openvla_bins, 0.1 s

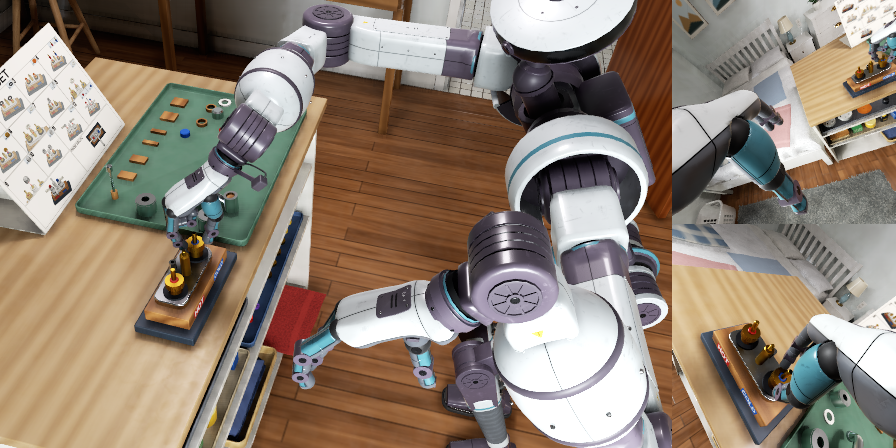R -278 29 1372, -6 72 69, -95 17 -27, 15, tips 20 33 154, 25 81 155, 9 55 87. L 38 176 837, -7 72 69, 100 9 0, 119, tips 21 14 152, 30 -130 154, 6 -130 154. Camera 1927, 6 -73 -68

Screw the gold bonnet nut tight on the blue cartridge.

128 128 128 128 128 128 36 128 125 128 128 131 128 128 128 128 128 128 128 128 128 128 255 128 128 128 128 128 128 128 128 128
